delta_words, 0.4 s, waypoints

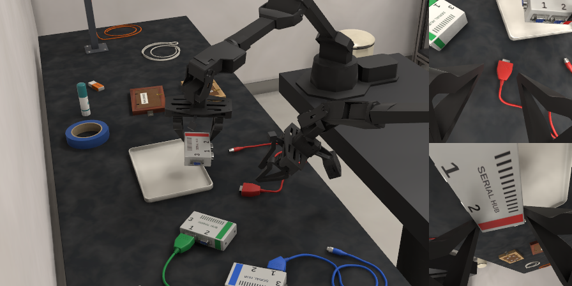R -71 687 1167, -10 96 27, -99 -9 -4, 59. L 76 706 1034, -66 74 11, 18 1 98, 50. Camera 773, -2 52 86, 100 4 0

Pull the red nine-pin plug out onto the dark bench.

R left 59 down 30 away 19 tipaway 2 ccw 15 tipright 3 close 5 L right 42 up 42 near 34 tipnear 1 close 1
